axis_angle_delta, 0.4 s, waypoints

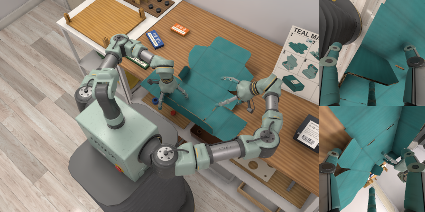R 521 -143 83, -26 72 -64, -38 53 75, 142, tips 0 -84 146, 71 41 147, -71 41 146. L 393 97 12, 4 0 -100, 49 87 2, 142, tips 0 83 146, 72 -42 147, -71 -42 145. Base. Camera -248 -616 1346, 35 45 -83, 67 -74 -12

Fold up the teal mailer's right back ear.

right position: -2.1 4.0 4.0; rotation: -0.03 0.69 0.73 0.1; thumb: 0.0 0.2 0.1; index: 0.0 0.0 0.1; middle: 0.0 0.0 0.0
left position: 0.1 0.0 -1.1; rotation: -0.12 0.97 -0.19 1.9; gripper: 13.4; thumb: 0.0 -0.6 0.2; index: -0.2 0.0 0.1; middle: -0.1 0.2 0.1
base: 0.0 0.0 0.0
